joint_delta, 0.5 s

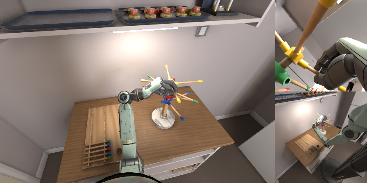R joints 4 22 101 -107 -84 46, 548 -296 378, -25 -91 -33, 11 -36 93, 6, tips 19 41 149, 31 66 150, 8 66 150, -13 52 67. Torso joints 696. Base. Head -11 43. Camera 111 -16 821, 72 -14 -68, -19 -98 0

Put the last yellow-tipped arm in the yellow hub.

R500500501501501500507t500495500i500504500m500504500r500500500 B500500500
